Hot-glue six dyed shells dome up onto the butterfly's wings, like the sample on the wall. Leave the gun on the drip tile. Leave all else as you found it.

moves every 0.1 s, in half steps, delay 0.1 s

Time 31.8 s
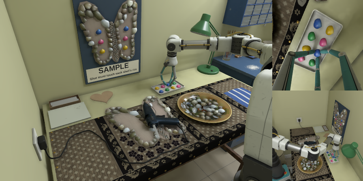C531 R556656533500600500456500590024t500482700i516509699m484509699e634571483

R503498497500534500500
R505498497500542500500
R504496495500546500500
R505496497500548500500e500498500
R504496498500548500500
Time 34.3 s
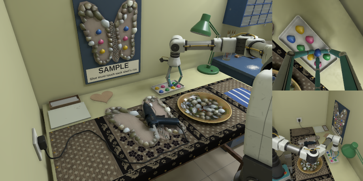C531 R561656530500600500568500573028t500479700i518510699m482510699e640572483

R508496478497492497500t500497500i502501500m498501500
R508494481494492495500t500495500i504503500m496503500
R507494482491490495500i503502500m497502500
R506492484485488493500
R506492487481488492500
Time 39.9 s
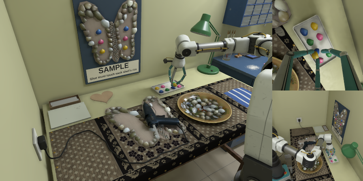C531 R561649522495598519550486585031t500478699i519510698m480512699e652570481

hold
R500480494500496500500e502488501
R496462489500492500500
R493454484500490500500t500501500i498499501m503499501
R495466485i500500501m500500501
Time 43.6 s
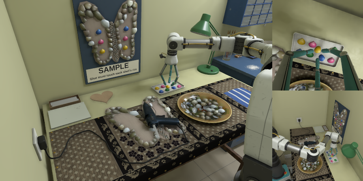C531 R554652525500600500597500525034t500477699i520511699m480511700e637572483

R498518496
R500510497
hold
hold
Rt500501500i499500500m501500500
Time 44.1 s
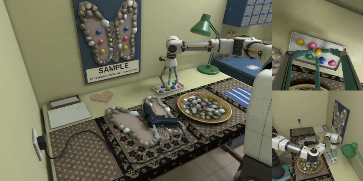C531 R554656525501600500596499527034t500477699i520511699m480511700e636574483

Rt500505500i496498500m505498500
R500498497
Rt500501500m502499500
Rt500501500m500499500
Ri498499500m502499500
hold
R500498500500492500500t500502500
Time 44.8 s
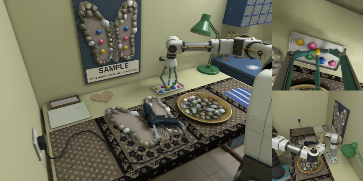C531 R554656525501600500596499526025t500481699i516509700m484509699e636574483

R499498504500480500500m501499500
R499498507500468500500
R499498510500458500500
R501498511500454500500
R502498510500452500500
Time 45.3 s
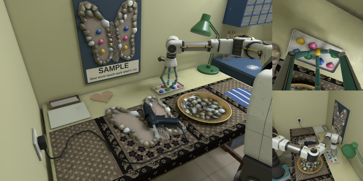C531 R554656526501600500592499540022t500482700i516510700m486508699e635574483

R503498508500452500500e497494500
R506498508500452500500
R509498505500452500500
R509496505502450501500
R509498502502450501500
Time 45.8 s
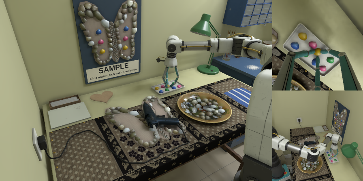C531 R555656528500600500573500568022t500482700i516510700m486508699e635573483

R507498504500450500500
R506498502500452500500
R503498503500452500500
R500498503500452500500
R500498503500452500500
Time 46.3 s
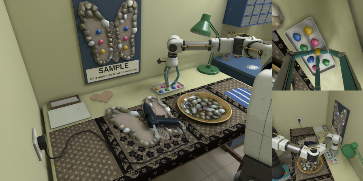C531 R556656529500600500546500589022t500482700i515510700m486508699e636573483

R499498504500452500500e492494501
R499496504500450500500
R502496507500450500500
R506498508500450500500
R509498508500452500500
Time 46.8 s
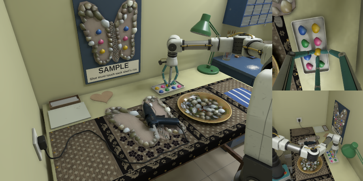C531 R556656531500600500513500599022t500482700i515510700m486508699e635572483

R513498509500452500500
R510498506500462500500
hold
R503496500t500501500i500499500
Rt500499500i501500500
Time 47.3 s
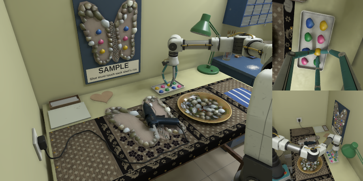C531 R558656533499600500484500599022t500482700i516510700m486508699e636572483

R501490498i501501500m499501500
R500482497t500498500i502501500m498501500
R500472497t500497500i502501500m497502500
R500462497t500497500i503501500m495503500
R500464497
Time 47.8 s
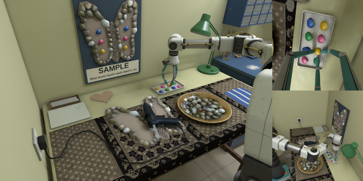C531 R558654533500600500483500599027t500480700i518511700m484509699e636571483

Rm498501500
hold
hold
hold
R498496496501506498500t500501500i499499500m501499500
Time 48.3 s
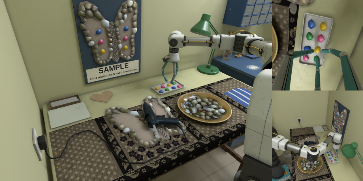C531 R558650533500600500483500599032t500478700i520512700m481511700e636569483

R498494496501512498500
R497494495501520498500
R497494495500526500500
R495494493500530500500e494498500
R497494495500530500500e497494500
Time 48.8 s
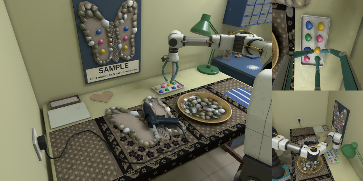C531 R558649533500600500494500600030t500479700i519511700m482510699e636570483

R497492495500526500500
R498492496500520500500
hold
hold
hold
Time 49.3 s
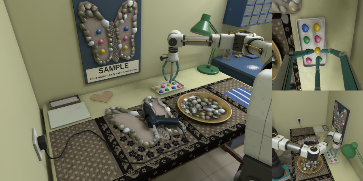C531 R557649532500600500509500600030t500479700i519511700m482510699e636568484

hold
R501512496503504500500
R500526494503508500500
R502534494
R501530496
R501524496
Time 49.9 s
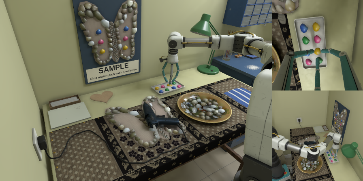C531 R557652532500600501512499599030t500479700i519511700m482510699e636570483

R500516497
hold
hold
hold
Rt500503500i497499500m502499500
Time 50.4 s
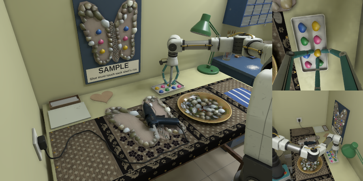C531 R557656532500600501513499599027t500481700i517510700m483510699e636572483

R500498497t500502499i497499499
Rt500502500i498499500
hold
Rm501500500
hold
R500498497500502500500
R503498497500512500500
R503496497500524500500
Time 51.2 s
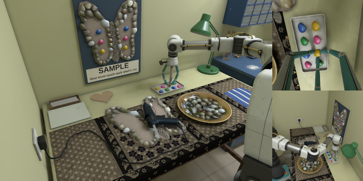C531 R557656532500600501513499599024t500482700i516510700m484509699e636572483

R505496497500534500500
R505496497500540500500
R505498497500542500500
R505498497500544500500
R507496498500544500500
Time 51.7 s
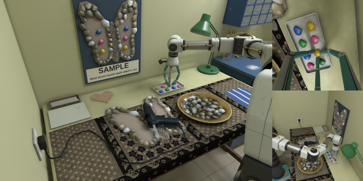C531 R558656532500600500534499594024t500482700i516509700m484509699e636572483

R507496498500544500500e500498500
R506496500500544500500
R504496498500546500500
R504498498500546500500
R505498497500542500500
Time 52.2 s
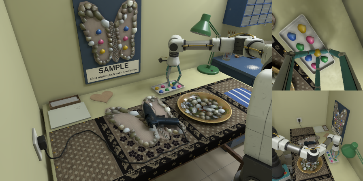C531 R559656532500600500561500579024t500482700i516509700m484509699e637572483

R504496498501530498500
R504496495501514498500
R507496485500492500500
R512498474502474501500t500497500i502501500m498501500
R513496469502472501500i503502500m497502500
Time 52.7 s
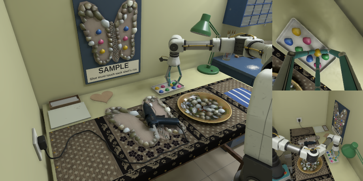C531 R560656532501600500574499567024t500482700i516509700m484509699e638572483

R512496471500478500500i502501500m498501500
R507496474498488499500t500496500i504502500m496502500
R507498477494492498500t500498500i502501500m498501500
R507496480493492496500t500495500i504502500m495503500
R508494481491490495500
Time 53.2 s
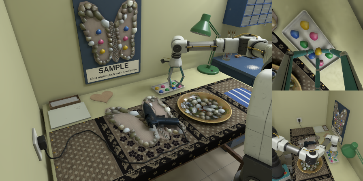C531 R562656527501600500564499577035t500476700i521512700m480512699e642572482

R507492485487488494500
R506492487482488490500
R505492488479490490500
R503492490478490489500
R505492491479492490500
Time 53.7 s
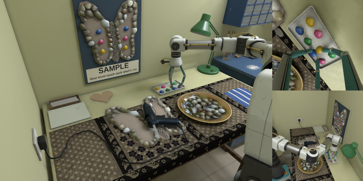C531 R564655523506599490558504581042t500473700i524514700m476514699e639572483

R505494491482494490500e455496503
R505494491487494494500
R502496491494494498500
hold
R501496496500498500500
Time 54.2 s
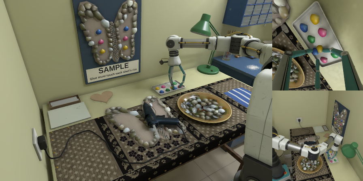C531 R565654521512597479555511583042t500473700i524513700m476514699e632571483

hold
hold
R497496495510494506500t500501500i499499500
R491496492521490513500i499500500m501499500
R488496490530486518500
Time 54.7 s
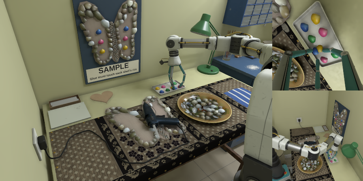C531 R565654521512597480553510584042t500473700i523513700m476514699e633571483

R486496488533484517500
R489498488534482519500
R492500488534482519500
R498502487533482520500
R500502487531484519500
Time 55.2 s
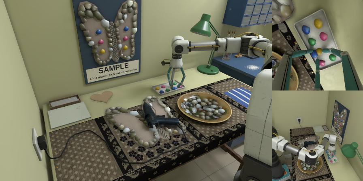C531 R562655521499600505542495590040t500474700i523513700m477513699e648572481

R502502489522488514500
R499498492
hold
hold
hold
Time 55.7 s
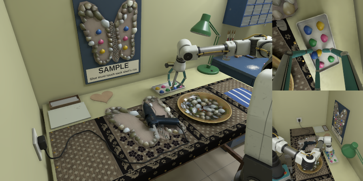C531 R561655521491598517537487592040t500474700i523513700m477513699e655572480

Rt500503500i497498500m502499500
Rt500506500i495497500m504498500
Ri495497500m504498500
Rt500504500m504498500
Rt500501499i499499499m502498499
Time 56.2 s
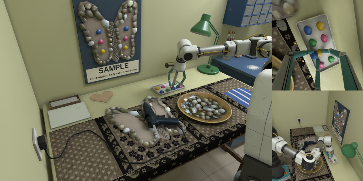C531 R562655521491598517537487592031t500478700i518510700m480512700e655572480

Rt500501499m501498499
hold
hold
R500496497
R500492497
